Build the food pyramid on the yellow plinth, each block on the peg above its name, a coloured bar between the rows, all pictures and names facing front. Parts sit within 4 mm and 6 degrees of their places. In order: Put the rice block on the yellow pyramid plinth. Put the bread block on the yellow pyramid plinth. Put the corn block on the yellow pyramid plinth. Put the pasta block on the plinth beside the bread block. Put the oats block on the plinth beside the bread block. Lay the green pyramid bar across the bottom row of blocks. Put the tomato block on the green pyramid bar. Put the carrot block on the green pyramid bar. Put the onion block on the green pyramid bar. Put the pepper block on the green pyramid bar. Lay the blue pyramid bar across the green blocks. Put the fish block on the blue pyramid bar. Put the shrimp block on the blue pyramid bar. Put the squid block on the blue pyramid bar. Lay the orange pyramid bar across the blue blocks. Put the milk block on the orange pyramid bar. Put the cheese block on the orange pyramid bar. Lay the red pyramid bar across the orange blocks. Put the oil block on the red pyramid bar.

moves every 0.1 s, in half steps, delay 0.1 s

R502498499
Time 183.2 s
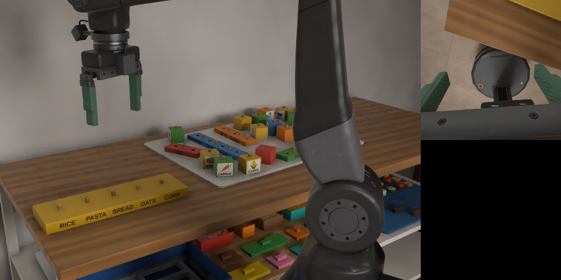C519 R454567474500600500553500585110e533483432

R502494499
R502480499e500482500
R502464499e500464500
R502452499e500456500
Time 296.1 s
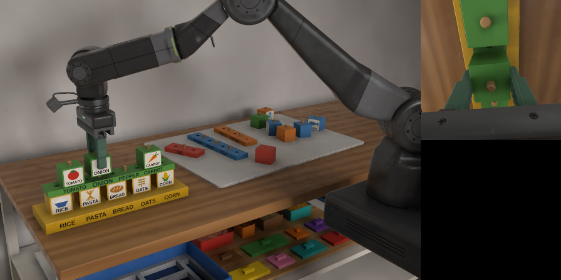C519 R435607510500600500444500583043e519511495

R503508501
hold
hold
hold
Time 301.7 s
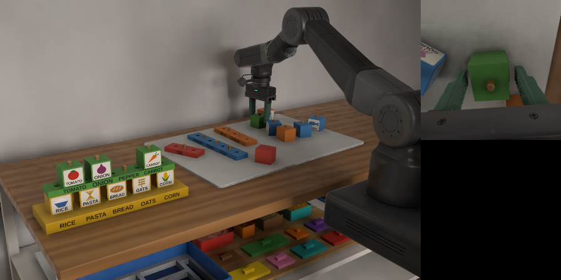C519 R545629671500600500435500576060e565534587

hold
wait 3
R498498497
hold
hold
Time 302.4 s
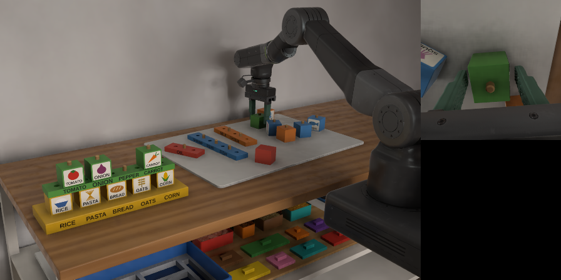C519 R544629671500600500435500576060e565534587

hold
R501498497500500500460
R501498497500500500460
R501498497501500502460
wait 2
R499496498500500500460
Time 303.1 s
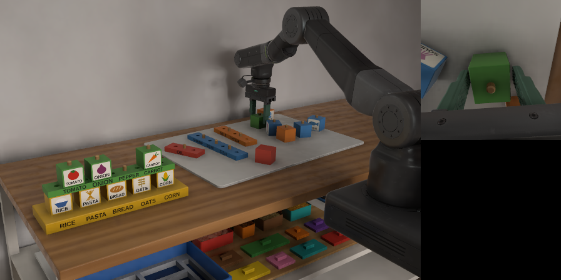C519 R545629671500600500435500576043e565534587

R499496498500500500490
R501498497500500500490
R501488497500500500490
R499470496
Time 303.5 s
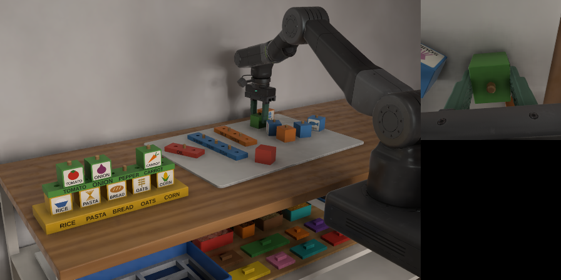C519 R544629671500600500435500576043e565534587

R492452484500504500500
R480444465500514500500
R466440444500526500500
R454444425499538498500
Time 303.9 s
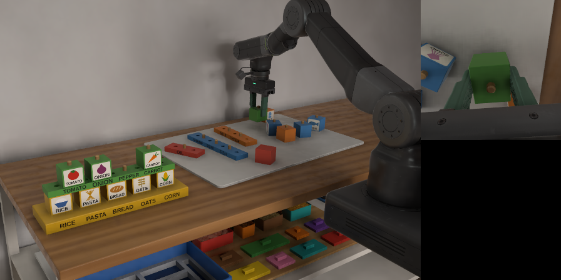C519 R542620667499600500439500579043e565527584

R445452412499548498500
R439460403500554500500
R440464401500556500500
R440468401500558500500
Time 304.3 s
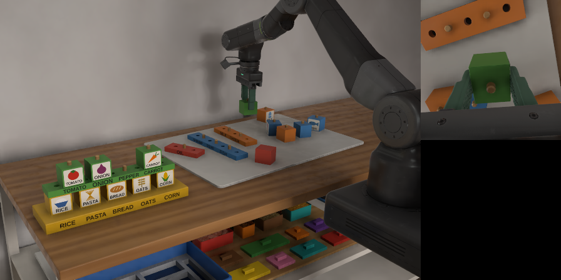C519 R531610649500600500470500595043e561510570

R440472401498560501500
R441472402498562501500
R440472405500564500500
R442472404500564500500
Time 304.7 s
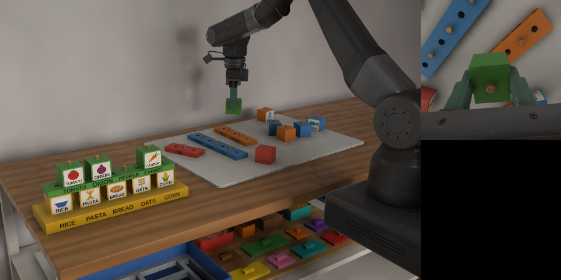C519 R517603627500600500515500599043e556499556

R442474404498564501500
R443474406498566501500
R442474407498566501500
R443472408500566500500
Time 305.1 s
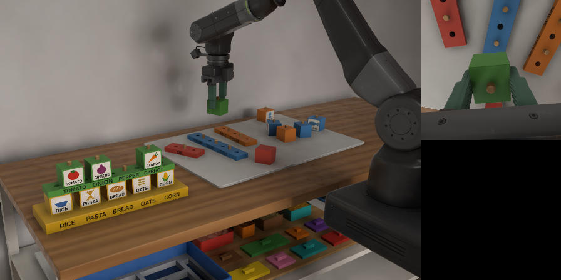C519 R504598606500600500560500580043e553492543

R444474407500566500500
R443474406498566501500
R443474406498566501500
R444472407500566500500
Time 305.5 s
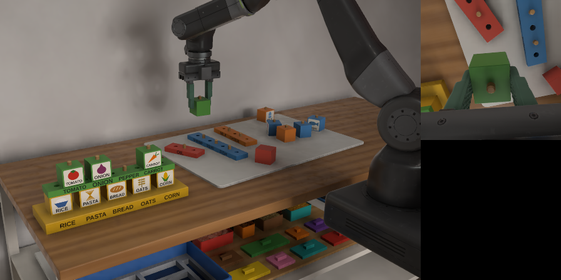C519 R490592586500600500591500541043e550488531

R444472407500564500500
R443472406498564501500
R442472404498564501500
R442474404500562500500
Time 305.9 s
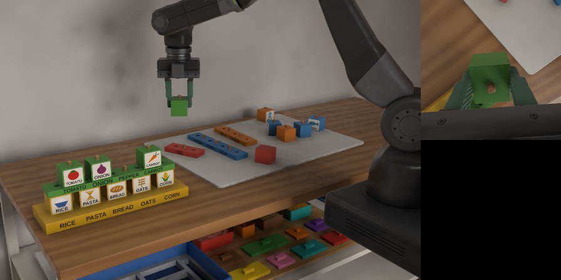C519 R477586565501600500600499493043e547487520

R442474404501560502500
R441472402501560502500
R441470402498558501500
R440472401498556501500
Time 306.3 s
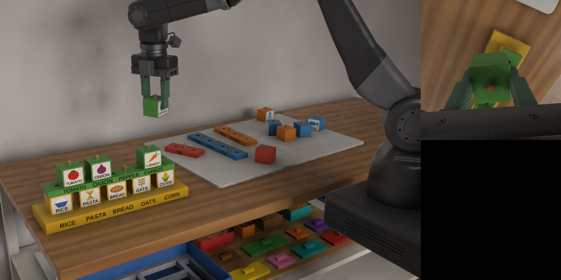C519 R464581544500600501586500449043e543487510

R444494407498550501500
R453534416500542500500
R466572441500530500500
R484596472
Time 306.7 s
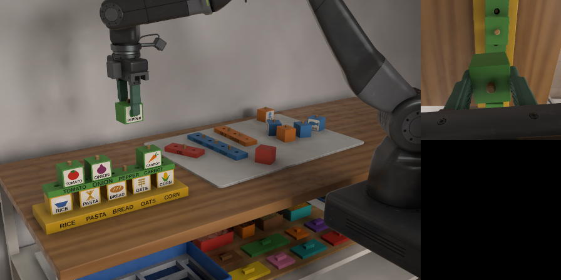C519 R451581523501600500561500420043e535493501

R498594494
R504572499
R504544499
R502518499
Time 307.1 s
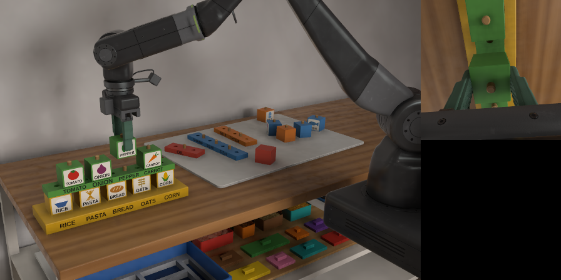C519 R448601520501600500556499417043e528499499

hold
hold
R504496499
R504500499
R503506501
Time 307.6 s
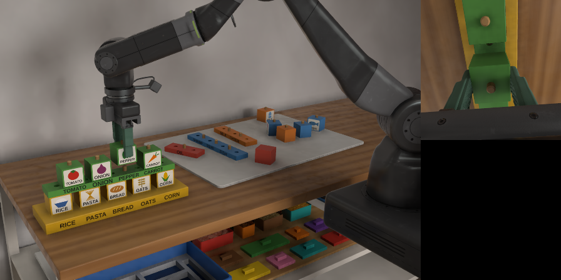C519 R448603519501600500556500417043e527500499

R503508501
hold
hold
hold
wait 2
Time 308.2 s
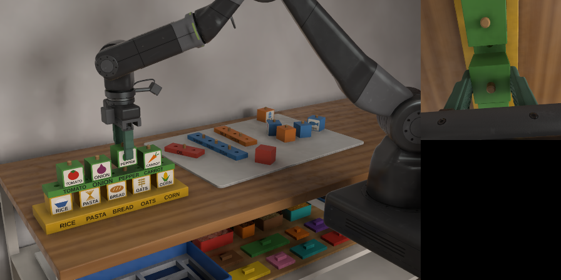C519 R449605520501600500556500417043e527501500

hold
R504498499
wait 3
R503502501
R503508501
R503512501
R502514499
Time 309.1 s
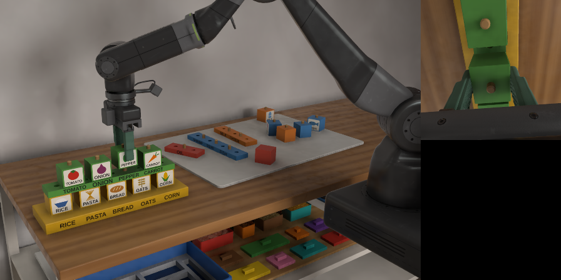C519 R449606520501600500556500417043e527501500

R502512499
R502510499
R504504499
R504500499
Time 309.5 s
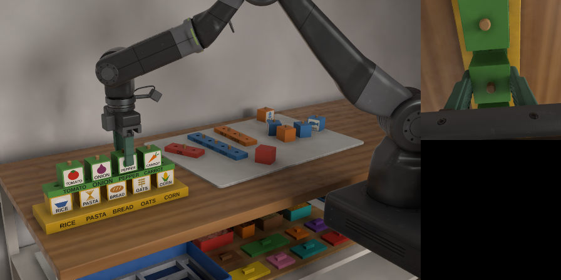C519 R448609520501600500556500417043e525503500

hold
hold
R503498501500500500517
hold
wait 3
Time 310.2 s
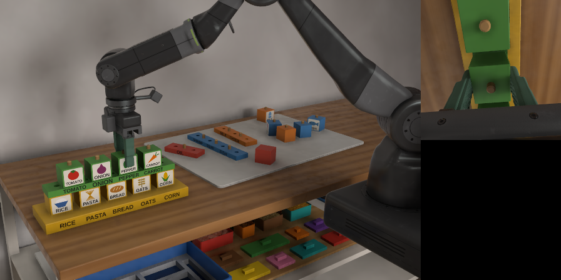C519 R449609520501600500556500417046e525503500

hold
R502482499
R502456499
R507426507501498502500
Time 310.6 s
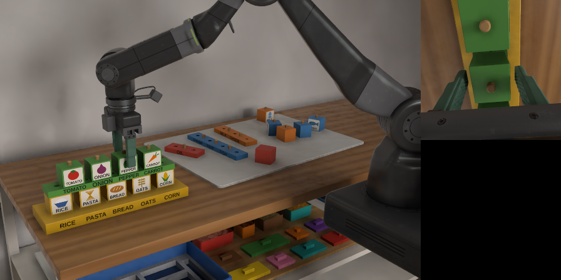C519 R449608520501600500556499417060e526502500

R517406522500492500500
R533416547500480500500
R551450579500466500500
R561484597500456500500
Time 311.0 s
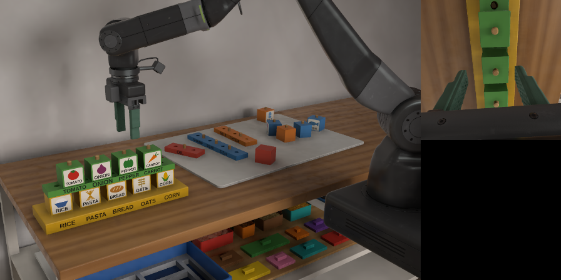C519 R452591525500600500562500422060e534494502

R561508601500450500500
R560520599500448500500
R562526598502446499500
R561528597502444499500
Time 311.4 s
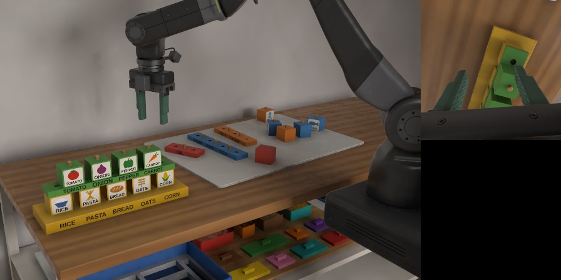C519 R465591547500600500586500449060e540490512

R561530597500444500500
R561532597500444500500
R560530595500444500500
R561530594500444500500
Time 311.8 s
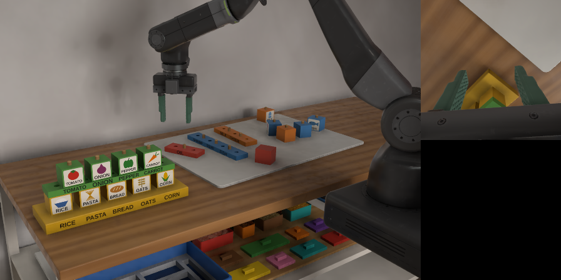C519 R478598569500600500599500490060e543491523

R562532595502444499500
R561532597502446499500
R559532598501448502500
R558534593500452500500
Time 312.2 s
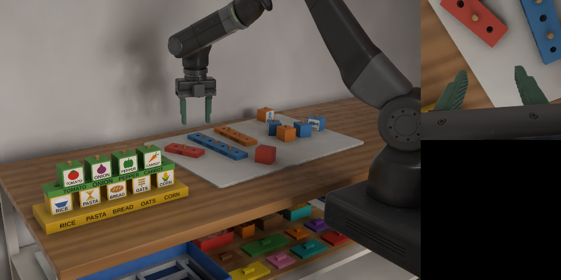C519 R491606590500600500595500531060e545495536

R557534587502458499500
R546532575502470499500
R534528552500482500500
R520520530
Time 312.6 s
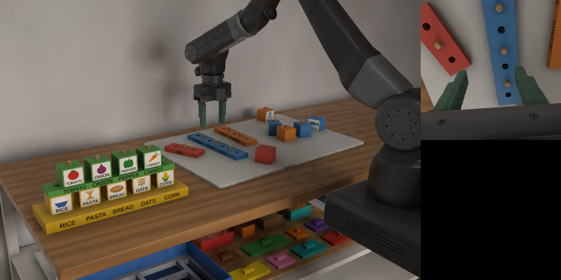C519 R503614610500600500581500559060e547501549

hold
R503500501
hold
R502498499500498500500
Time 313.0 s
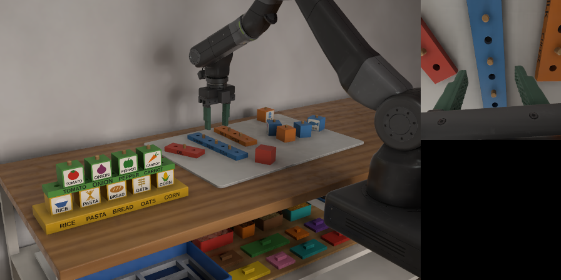C519 R505616614500600500579500561060e547503552

hold
hold
R501516497
R502534496
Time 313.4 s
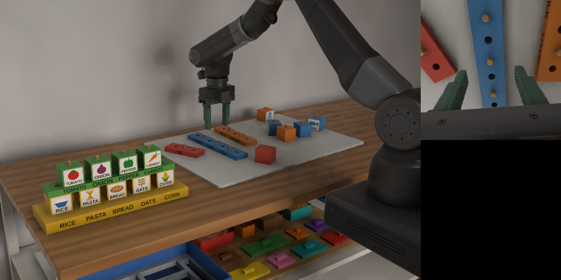C519 R505616614500600500578500562060e547503552

R502546496
R502548499
R502546499
R502538499
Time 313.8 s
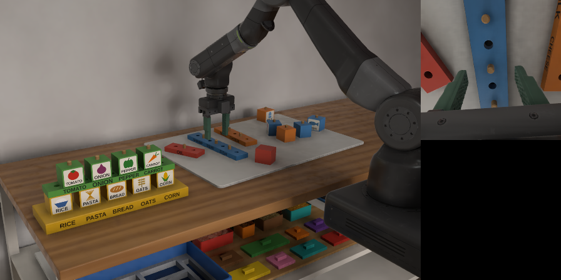C519 R505626613500600500578500562060e545507554

R502528499
R502518499
hold
R502500499
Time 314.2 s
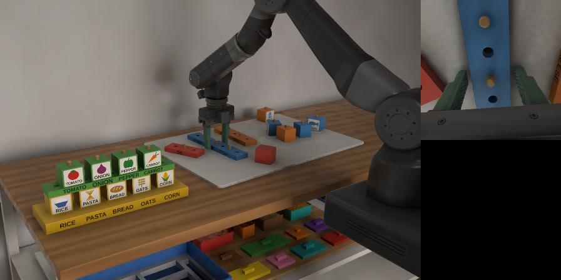C519 R505633613500600500578500562060e542511556

hold
hold
R502498499501500502460
R502498499501500502460
R502498499500500500460
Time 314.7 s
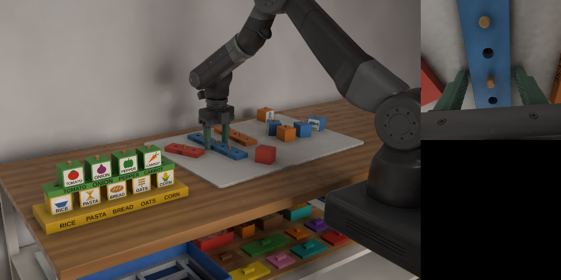C519 R505633613500600500578500562060e543511556

R502498499500500500460
R502498499500500500490
R502498499500500500490
R501490497500500500490
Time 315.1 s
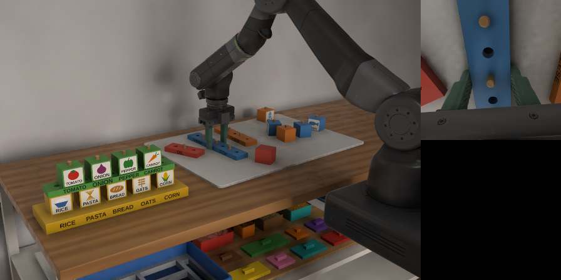C519 R505633613500600500578500562047e543511556

R498472494
R491458482500496500500
R479450464500488500500
R466448444500478500500
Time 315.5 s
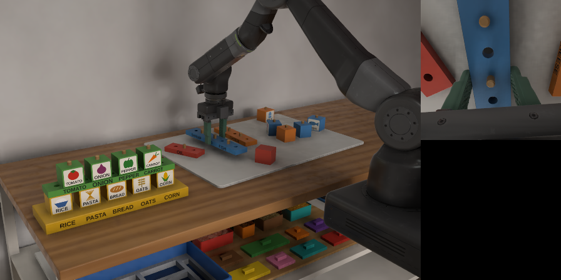C519 R503627611500600500577500564047e543508554

R455448427500470500500
R447452415500464500500
R444456410500462500500
R444460407500460500500
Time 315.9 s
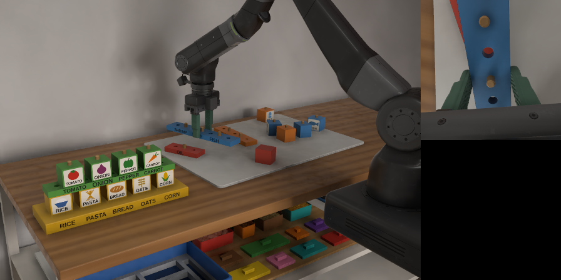C519 R492616594500600500559500581047e542500542

R444462407500458500500
R445464409500456500500
R445464412498456501500
R445464412498456501500
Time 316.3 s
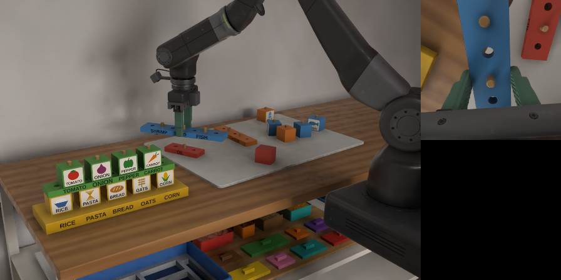C519 R480608574500600501530499595047e540496529

R445464412500454500500
R447464411500454500500
R444464410498456501500
R445464409498458501500
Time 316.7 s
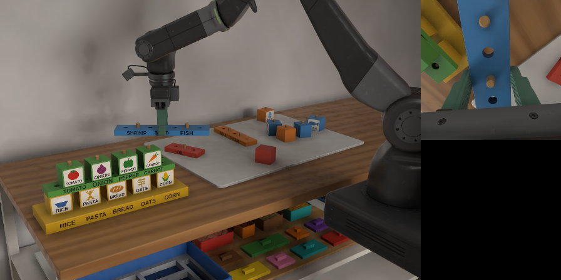C519 R467601554500600501495499600047e537494518

R445466409500458500500
R444468407500458500500
R440470405498460501500
R440478405498464501500
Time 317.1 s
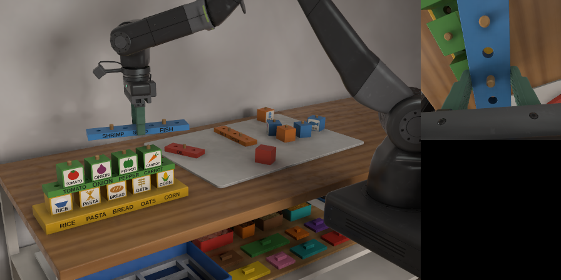C519 R453594534500600500463500593047e533495507

R445492409500468500500
R457510427500476500500
R474528457
R491528482499498503500
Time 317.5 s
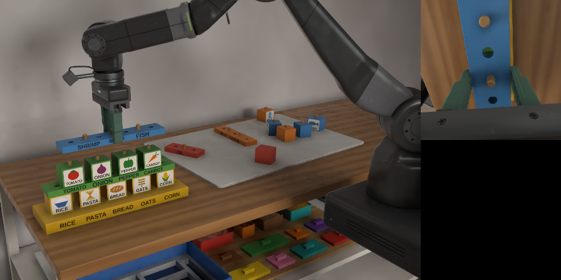C519 R442594516501600500445500583047e527501498

R499514496
hold
hold
hold
R504500499498500501500
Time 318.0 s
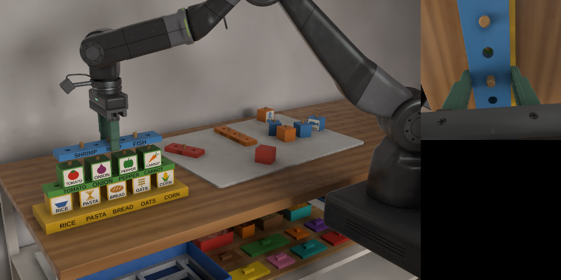C519 R441597515500600500445500583047e525503497

R504504499
R503508501
R503510501
R504510499
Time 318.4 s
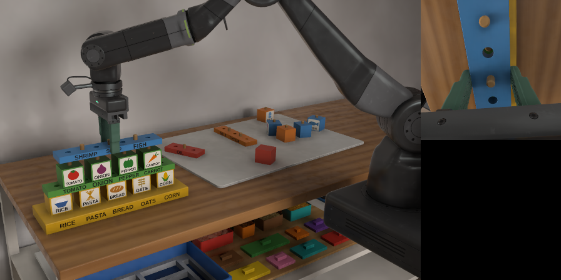C519 R441599515499600499445500583047e525503497

R504508499
R503508501
R503508501
R502508499
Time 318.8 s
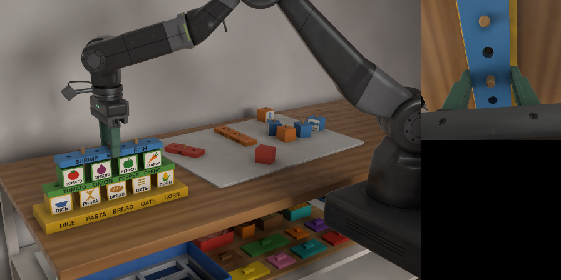C519 R441602515499600499445500583047e524504497

hold
hold
R504498499
hold
R504498499500500500513
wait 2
R502498499
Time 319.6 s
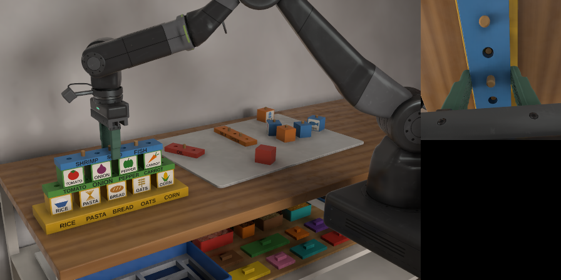C519 R442603515500600500445500583047e524504497

hold
hold
R504494499
R509470506
